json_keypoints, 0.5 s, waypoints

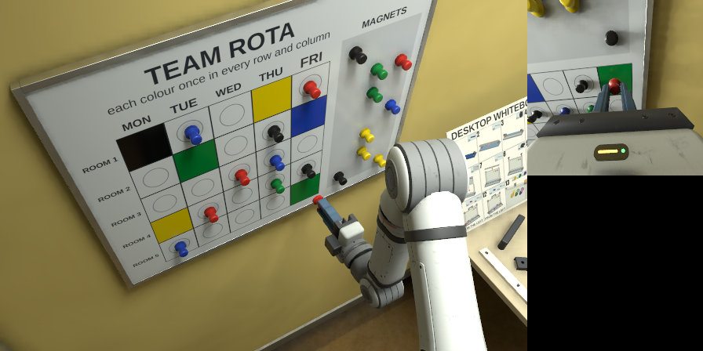R 621 60 987, 94 33 -1, -1 1 -100, 19. Camera 19 246 1880, 63 -5 -78, -13 -99 -4
{"arm": {"points": [507.7, 20.0, 987.9, 621.1, 59.6, 1006.6, 620.6, 59.9, 967.1]}}

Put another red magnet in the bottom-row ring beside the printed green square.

{"arm": {"points": [500.7, 109.3, 988.1, 614.0, 149.3, 1006.5, 613.6, 149.7, 968.3]}}
